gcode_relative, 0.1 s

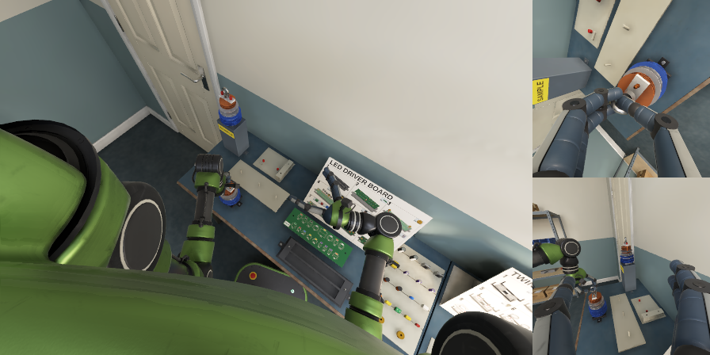R 418 -12 398, 53 85 0, 85 -53 0, 126, tips 0 -75 146, 12 74 147, -12 74 147. L 424 321 182, 49 8 -87, -85 -14 -50, 0, tips 0 3 142, 12 -7 144, -12 -8 145. Camera 93 22 1025, 43 15 -89, 33 -94 0

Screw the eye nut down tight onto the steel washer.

T2 G91 G1 X-0.3 Y0.4 Z0.2 A0.1 B0.3 C-2.5 S0.0
T2 M100 (thumb) 0.0 1.8 0.7
T2 M100 (middle) 0.0 -0.9 1.0
